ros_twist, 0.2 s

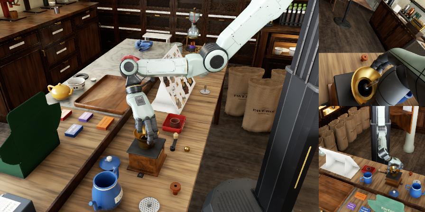R 639 122 169, 0 0 -100, -30 95 0, 101, tips 19 -5 148, 31 115 150, 8 115 150, -13 48 80. Base. Camera 697 994 817, -11 -85 -52, -99 13 0

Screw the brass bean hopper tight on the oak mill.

twist: {linear: {x: 0.000, y: 0.000, z: 0.000}, angular: {x: 0.00, y: 0.00, z: 0.00}}
gripper: {position: 0.100}
thumb: {thumb_x: 0.002, thumb_y: 0.019, thumb_z: 0.002}
index: {index_x: 0.000, index_y: 0.009, index_z: 0.000}
middle: {middle_x: 0.002, middle_y: 0.007, middle_z: 0.000}
ring: {ring_x: 0.000, ring_y: 0.000, ring_z: 0.000}
cmd_vel: {linear: {x: 0.000, y: 0.000}, angular: {z: 0.00}}
